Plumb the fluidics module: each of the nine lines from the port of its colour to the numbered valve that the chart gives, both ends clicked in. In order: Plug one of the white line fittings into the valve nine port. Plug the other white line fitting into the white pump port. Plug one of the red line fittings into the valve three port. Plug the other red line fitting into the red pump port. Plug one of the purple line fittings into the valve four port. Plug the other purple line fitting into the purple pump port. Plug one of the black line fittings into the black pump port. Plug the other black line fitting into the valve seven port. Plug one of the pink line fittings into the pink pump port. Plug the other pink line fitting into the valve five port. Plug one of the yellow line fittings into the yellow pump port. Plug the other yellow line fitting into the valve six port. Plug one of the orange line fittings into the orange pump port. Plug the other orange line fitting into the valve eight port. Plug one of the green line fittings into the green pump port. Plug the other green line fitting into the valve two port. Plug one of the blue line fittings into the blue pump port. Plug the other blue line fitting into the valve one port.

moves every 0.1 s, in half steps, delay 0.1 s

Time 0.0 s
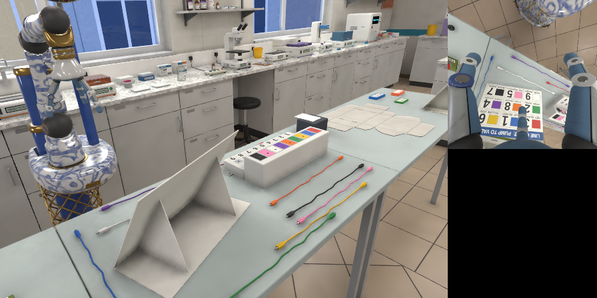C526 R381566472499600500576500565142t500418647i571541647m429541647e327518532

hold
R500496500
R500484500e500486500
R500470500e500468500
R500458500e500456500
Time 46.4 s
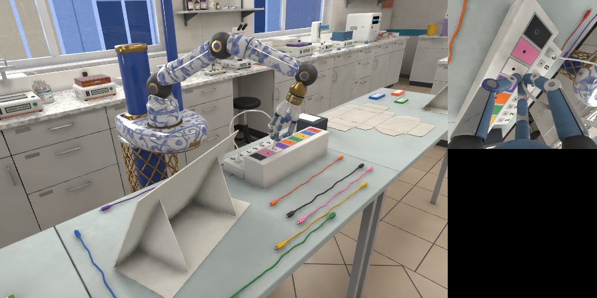C526 R544612506464593511434466567003t500489647i508505647m493504647e497530534

R497508504500500492500t500497499
R498508500499502485500t500499499
R496506497500502482500
R496506497502502482500t500501500i498499500
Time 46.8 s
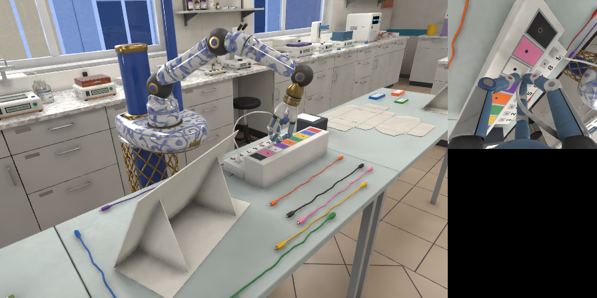C526 R543614506470595511433471568004t500487646i508504647m493504647e495527535

R496506499502500482500i496499500
R498506498499500484500m500501499
R498504500500500490500i495498499
Ri496498498
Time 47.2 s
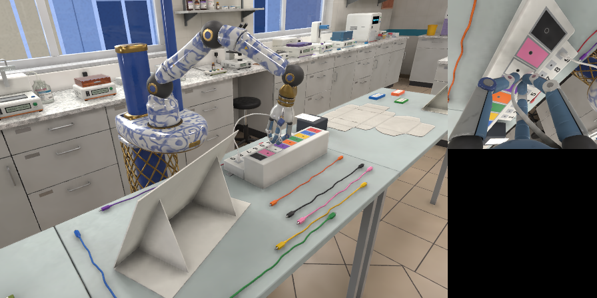C526 R543616506482598511430479568004t500486647i507504647m493504646e490520534

Ri496498497m501500500
Ri499499498
Ri501499498
hold
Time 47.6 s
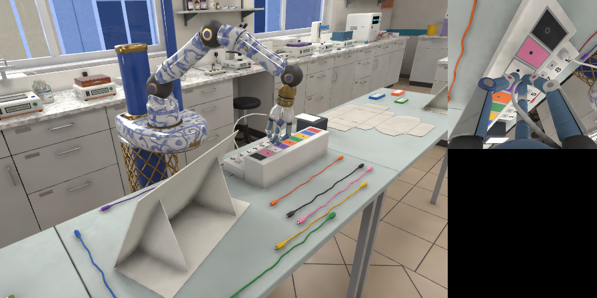C526 R543616506482598511430479568005t500486647i507505647m492504647e489520534

Ri501498499m501499500
R500496500i500497500
R500492500i499497501m501498500
R500484500i496497500
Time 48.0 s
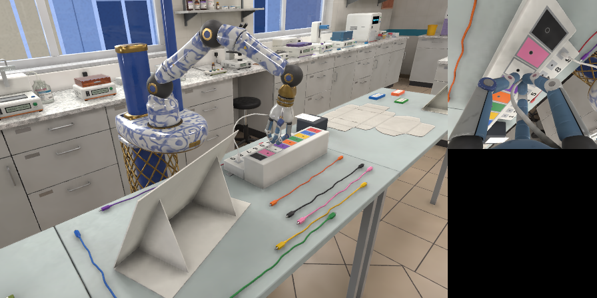C526 R543615506482598511430479568005t500486647i508503646m493504647e489520534

R500478500i495498500
R500476500i495500500
R500478500i496503499m502500499
R500482500i499503499m502500499
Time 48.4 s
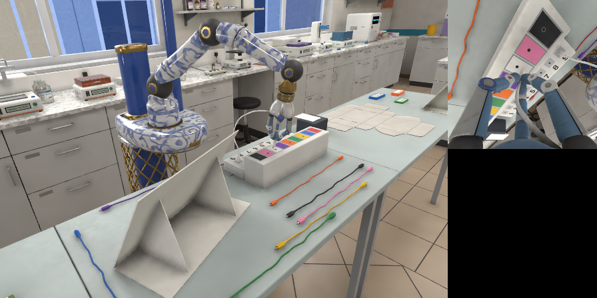C526 R543611506482598511430479568003t500487647i505502647m492503647e488518534

R500486500i501501499m501501499
hold
Ri501500500
hold
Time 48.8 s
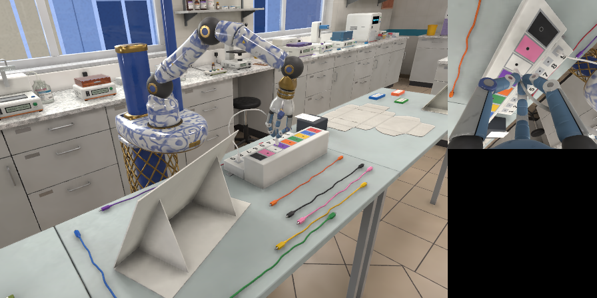C526 R543609506482598511430479568004t500487647i507504647m492504647e487517535

hold
R500502500496500507500
R500504498493500515500
R502506498492498519500
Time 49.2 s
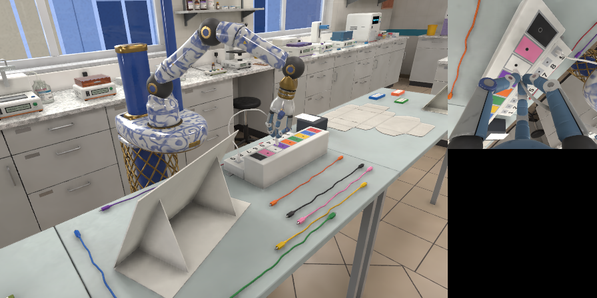C526 R543609506479597510430478568004t500487646i507504647m492505647e488518535

R502506498492498519500
R500502498495500513500
hold
hold
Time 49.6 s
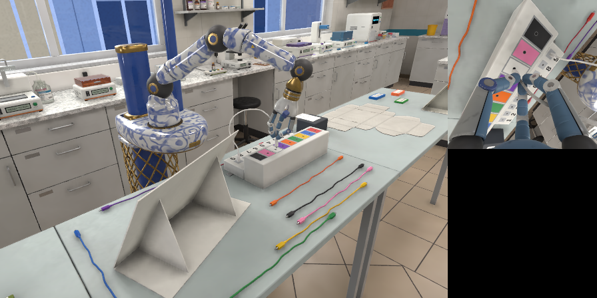C526 R543610505469595506433473569004t500487646i507504647m492505647e493524536

hold
hold
R502498502491498506500
R503494505483496513500
R503496505487496512500
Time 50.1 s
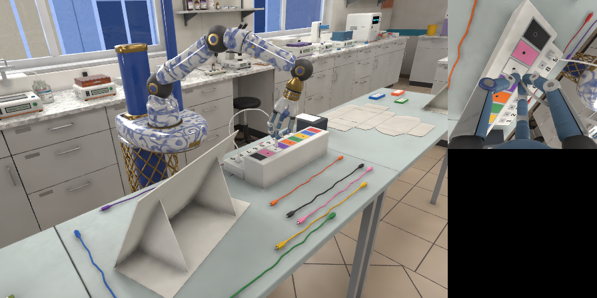C526 R543610505467594503433474569004t500487646i507504647m492505647e494525537

hold
hold
hold
R500498502
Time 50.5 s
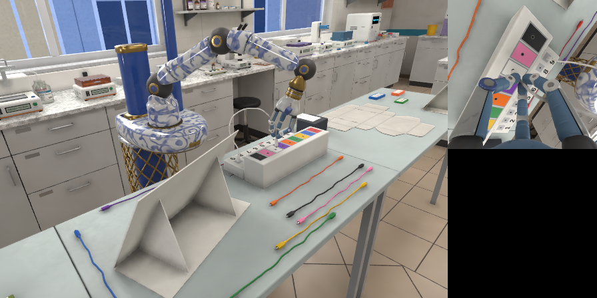C526 R543609505462593498433474569004t500487646i507504647m492505647e496527539

hold
hold
R500496498498500487500
R501494494497500475500e466448516
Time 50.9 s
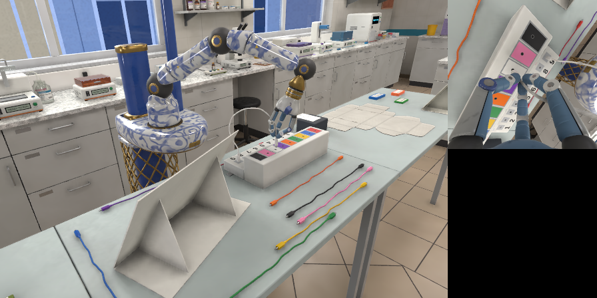C526 R543609506462593498433474569004t500487646i507504647m492505647e496526539

R499490494495500464500
R500490492496500460500
R500488492496498458500
R500488492494498460500
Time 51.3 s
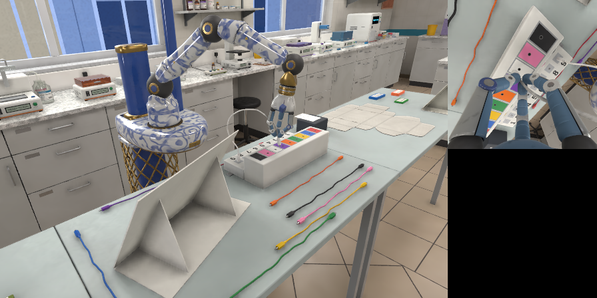C526 R544608504484599495429492570004t500487646i507504647m492505647e487514542

R502490492495498464500
R501492494496500469500
R501494496498500481500
hold
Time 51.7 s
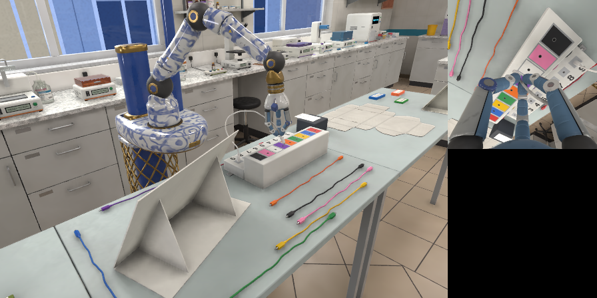C526 R545606503510599491429513569004t500487646i507504647m492505647e476504543

hold
R500500500500500500500
hold
R500500500502500502500
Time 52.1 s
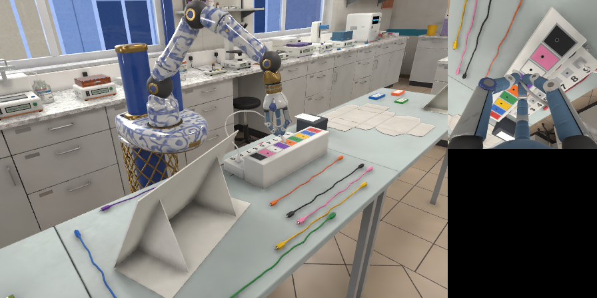C526 R545606503513599491429516569004t500487646i507504647m492505647e475503543

R500504502504500519500
R499508504507500536500
R501510506509502545500
R498510508511502547500
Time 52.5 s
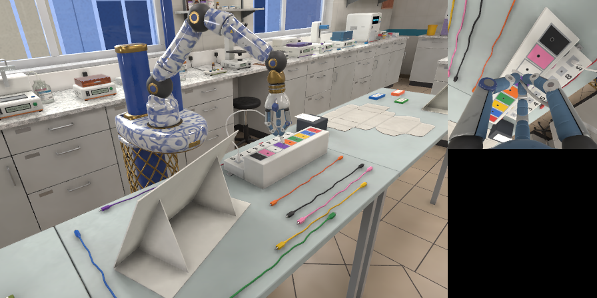C526 R545607503501600494428505569004t500487646i507504647m492505647e480507542

R498510508511502547500
R498512508509502545500
R499514506505500527500
R497514504502500511500
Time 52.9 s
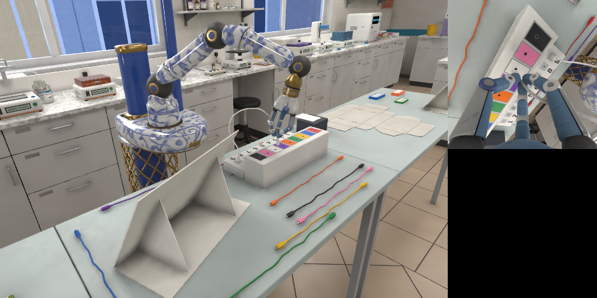C526 R544608505468595501432476570004t500487646i507504647m492505647e494524538

R495512503
R499514504
R501512506
R499510506
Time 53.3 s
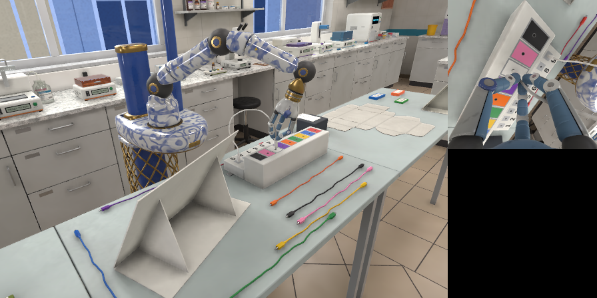C526 R543611506463593502433472569004t500487646i507504647m492505647e496527538

R498508502504500493500t500501501
R498510498507500485500t500502501
R497510495508502483500m500498500
R496510497506502483500t500502500i499499499m500496500
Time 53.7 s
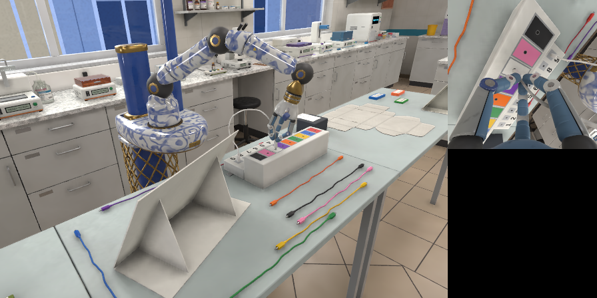C526 R543613506468595504432474569004t500488647i508505647m493506647e494525537

R496510497506502481500t500501498i498497498m501495499
R496512497508502481500i497496497m503493498
Rt500497499i496495497m506493497
Rt500495501m508494496
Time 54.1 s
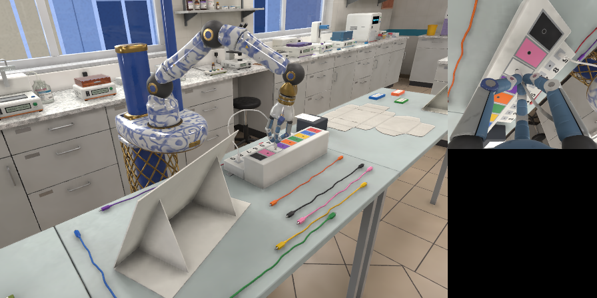C526 R543615506481598509430480569003t500490645i508504647m490504648e489520535

hold
hold
hold
hold
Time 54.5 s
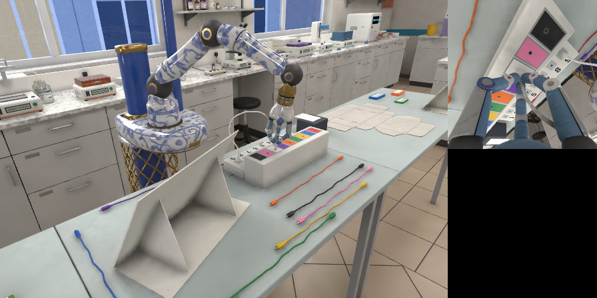C526 R543615506482598510430480569004t500486646i508501646m492501647e489519534

hold
hold
R500506500t500503499i494500498m508499497
R500508498t500511495i484495491m518494489
R502514498t500518490i476490483m526489481
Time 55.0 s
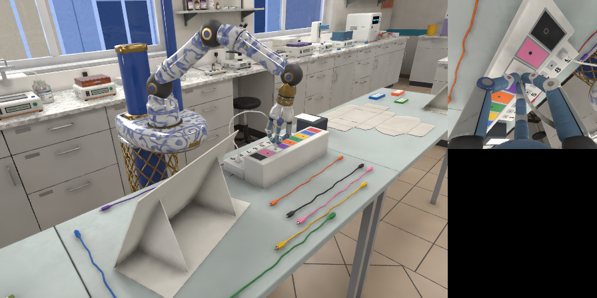C526 R543615506482598510430480569004t500486646i508501646m492501647e489519534

R500518498t500518490i475488481m527487479
R500522500t500516491
R498526500
hold
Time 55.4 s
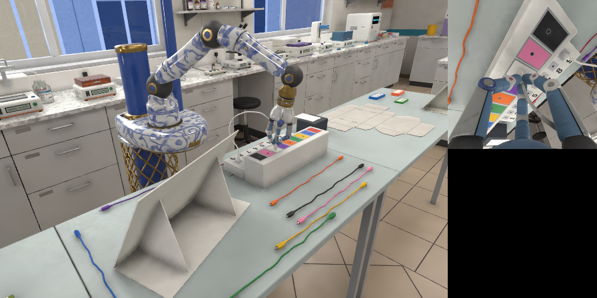C526 R543617506482598510430480569000t500490644i507503646m494503646e490520534

hold
R498518498
hold
R498516498
R498504498t500513493i477487483m524486482
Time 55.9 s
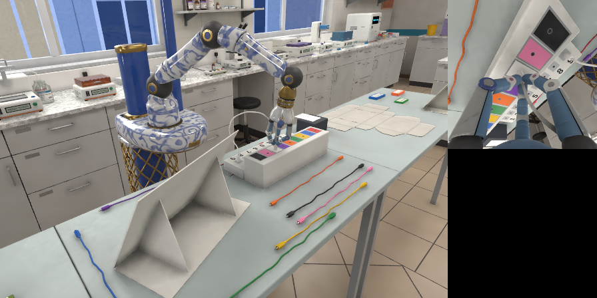C526 R543617506483598510430481569000t500490644i507504646m495503646e490521534

R498494498
R498492498t500513493i478488484m523487483
hold
Rm522488483
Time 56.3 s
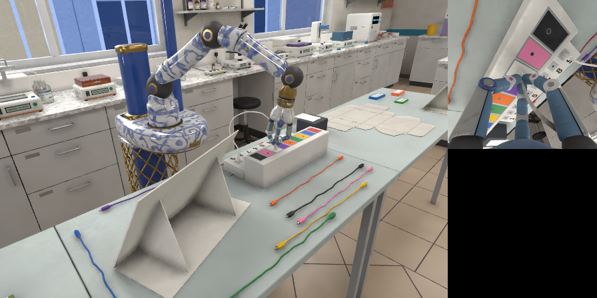C526 R543617506482598510430480569000t500489645i507503646m494503646e489520534

hold
Rt500513493i479489485m522488484
Rt500504496i489495491m512494490
Rt500488501i508506499m491506499
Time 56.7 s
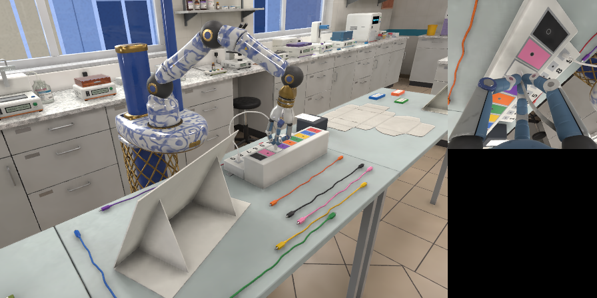C526 R543617506482598510430480569001t500489645i507503646m494502646e489520534

Rt500478502i521513501m477514500
Rt500477502i524515501m475516501
Rt500486501i518510501m481511501
Rt500495500i508505500m492505500
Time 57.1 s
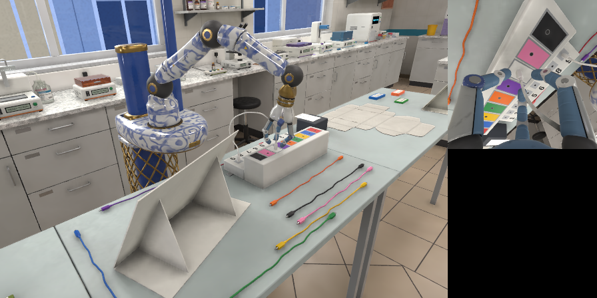C526 R543616505482598510430480569046t500467646i526515646m474515646e489520534

hold
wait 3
R502500498
R507498493
R513492486
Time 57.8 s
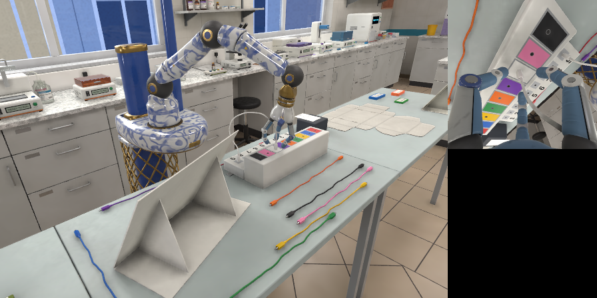C526 R544616505482598510430480569054t500465647i530518646m470518646e489520534

R518482483
R518466483
R518448483
R513428488
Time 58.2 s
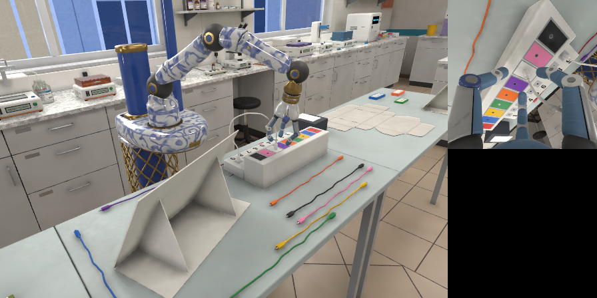C526 R547611502482598510430480569054t500465647i530518646m470518646e491523532

R507412493
R502400498
R500398500
R498406500500498498500
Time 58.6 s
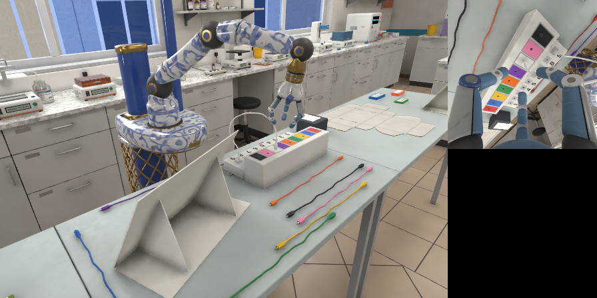C526 R549592500482598510430480569054t500465647i530518646m470518646e489520532

R498418500
R498440502499500496500
R500462502497500495500
R500482502
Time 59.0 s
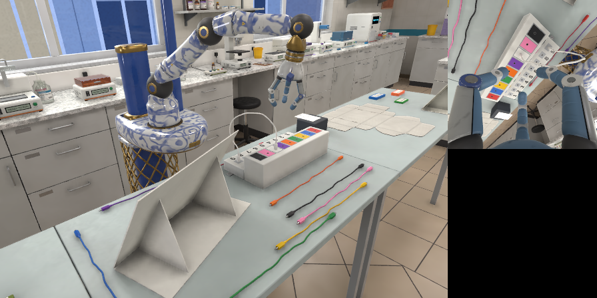C526 R549577500485598509429483569055t500465647i530518646m470518646e486517533

R500496500
hold
hold
hold
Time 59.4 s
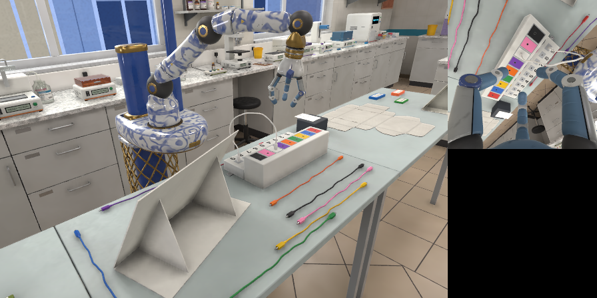C526 R549576500485599508429484568055t500465647i530518646m470518646e486516533

B500502500
B500505500
B500509500
B499512500
B499516500
